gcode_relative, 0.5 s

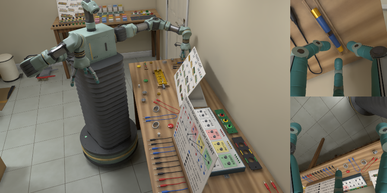R 372 -256 314, 0 0 -100, 0 100 0, 142, tips 0 -82 147, 71 41 147, -71 41 147. L 232 757 53, 0 0 -100, -86 52 0, 37, tips 0 27 147, 23 -13 146, -23 -13 146. Base. Camera 1520 -697 1016, -65 49 -58, 63 78 -4

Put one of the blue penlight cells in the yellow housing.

T2 G91 G1 X7.1 Y-6.5 Z-31.9 A-0.1 B0.1 C0.5 S36.8
